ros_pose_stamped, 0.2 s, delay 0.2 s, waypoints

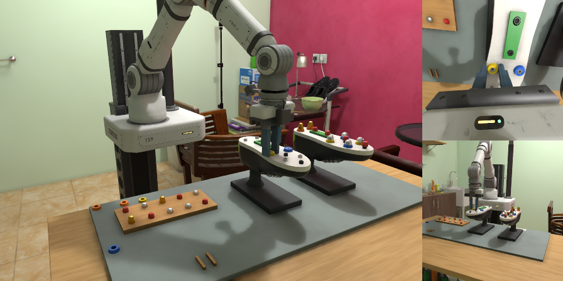R 650 107 174, -1 0 -100, -11 99 0, 24. Base. Camera 1236 -423 445, -82 49 -30, 52 85 -2
pose: {position: {x: 0.6501, y: 0.1069, z: 0.1741}, orientation: {x: 0.055, y: -0.998, z: -0.001, w: 0.005}}
gripper: {position: 0.0237}
base: {forward: 0.0000, left: 0.0000, turn_left: 0.000}

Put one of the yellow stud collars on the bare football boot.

pose: {position: {x: 0.6500, y: 0.1069, z: 0.1764}, orientation: {x: 0.055, y: -0.998, z: -0.002, w: 0.006}}
gripper: {position: 0.0314}
base: {forward: -0.0002, left: 0.0000, turn_left: 0.000}
